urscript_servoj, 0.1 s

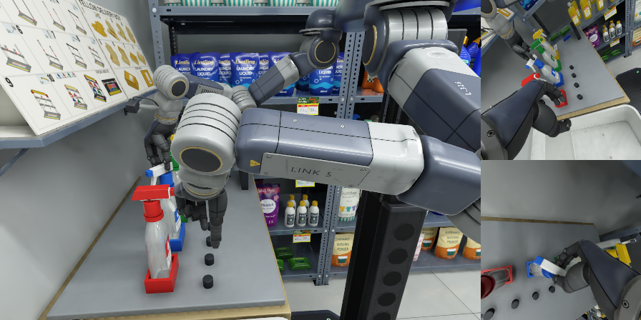R joints -2 60 -52 63 23 -103 84, 568 -13 284, -21 17 -96, 73 -62 -27, 14, tips 15 31 124, 24 59 125, 7 60 125, -10 43 56, -22 42 51. L joints 79 63 -83 92 97 -82 -67, 416 294 282, 0 0 -100, -24 97 0, 38, tips 15 -20 124, 23 -73 125, 6 -73 125, -10 -41 66, -21 -39 60. Torso joints 825. Base. Camera 383 679 563, -5 -93 -36, -100 5 -1
servoj([-0.0402, 1.0558, -0.9075, 1.0945, 0.4020, -1.8005, 1.4594]) # right
rq_move(218) # right
set_thumb([0.015, 0.031, 0.124]) # right
set_index([0.024, 0.059, 0.125]) # right
set_middle([0.007, 0.060, 0.125]) # right
set_ring([-0.010, 0.043, 0.056]) # right
set_little([-0.022, 0.042, 0.051]) # right
servoj([1.3806, 1.0954, -1.4573, 1.6072, 1.6866, -1.4232, -1.1622]) # left
rq_move(154) # left
set_thumb([0.015, -0.020, 0.124]) # left
set_index([0.023, -0.073, 0.125]) # left
set_middle([0.006, -0.073, 0.125]) # left
set_ring([-0.010, -0.041, 0.066]) # left
set_little([-0.021, -0.039, 0.060]) # left
set_torso([0.825])
set_base([0.000, 0.000, 0.0000])

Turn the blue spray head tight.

servoj([-0.0402, 1.0565, -0.9053, 1.0934, 0.4063, -1.7999, 1.4567]) # right
rq_move(255) # right
set_thumb([0.018, 0.052, 0.117]) # right
set_index([0.022, 0.049, 0.122]) # right
set_middle([0.006, 0.049, 0.120]) # right
servoj([1.3817, 1.0950, -1.4573, 1.6071, 1.6869, -1.4236, -1.1633]) # left
set_thumb([0.016, -0.021, 0.124]) # left
set_ring([-0.010, -0.041, 0.067]) # left
